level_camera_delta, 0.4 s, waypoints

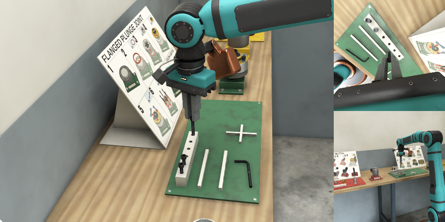R 23 499 807, 0 100 0, -78 0 63, 11. Camera 1427, -4 51 86, 100 8 0

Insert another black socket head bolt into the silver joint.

R580467664500518499490
